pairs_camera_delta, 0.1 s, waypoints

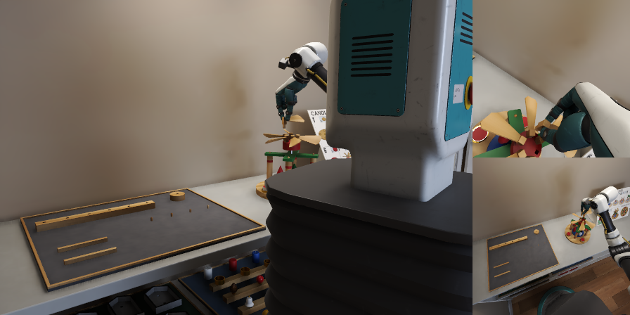R 165 -138 1281, 0 98 20, -54 -17 82, 1, tips 15 35 125, 16 58 126, 7 44 67, -10 42 59, -21 41 54. Base. Camera 1205, 0 -98 -20

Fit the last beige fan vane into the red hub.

position x=-1 y=+1 z=+1 rotation rx=+0.0 ry=+0.0 rz=-0.1 grip=-1 thumb thumb_x=+1 thumb_y=+8 thumb_z=-2 index index_x=+1 index_y=-8 index_z=-2 middle middle_x=+0 middle_y=+0 middle_z=+0 ring ring_x=+1 ring_y=-1 ring_z=+1 little little_x=+1 little_y=-1 little_z=+2 | base forward=-6 left=-3 turn_left=-3.0
